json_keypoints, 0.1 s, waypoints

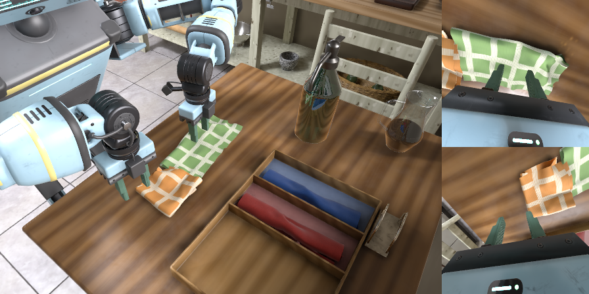R 470 -63 866, 0 -1 -100, 16 99 -1, 45. L 425 214 807, 0 1 -100, -11 99 1, 47. Base. Camera 897 -307 1446, -43 56 -71, 80 60 0
{"right": {"points": [469.1, -61.3, 985.6, 464.4, -94.8, 866.0, 474.8, -30.4, 865.3]}, "left": {"points": [425.1, 212.6, 927.0, 421.2, 246.7, 807.2, 428.5, 180.4, 806.7]}, "base": [0.0, 0.0, 0.000]}

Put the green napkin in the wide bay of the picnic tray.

{"right": {"points": [466.8, -54.6, 985.7, 464.7, -88.7, 866.0, 470.1, -23.1, 865.4]}, "left": {"points": [424.4, 212.4, 924.8, 420.4, 246.3, 805.0, 427.7, 180.1, 804.5]}, "base": [0.0, 0.3, 0.000]}
